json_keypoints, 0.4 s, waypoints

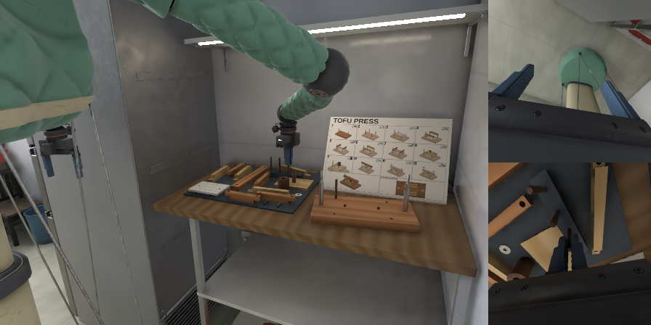R 842 -461 883, 0 0 -100, 88 -47 0, 7. L 366 229 965, 0 0 -100, 0 -100 0, 110. Base. Camera -425 -631 1265, 92 27 -28, 26 -96 -5
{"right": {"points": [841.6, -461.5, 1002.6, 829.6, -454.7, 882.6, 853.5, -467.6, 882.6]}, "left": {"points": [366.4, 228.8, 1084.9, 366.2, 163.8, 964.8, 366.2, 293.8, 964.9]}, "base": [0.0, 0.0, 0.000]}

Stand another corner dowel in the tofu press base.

{"right": {"points": [831.0, -467.1, 1059.0, 822.2, -462.1, 939.1, 839.8, -471.5, 939.0]}, "left": {"points": [366.5, 228.7, 1084.8, 366.3, 163.7, 964.8, 366.3, 293.7, 964.8]}}
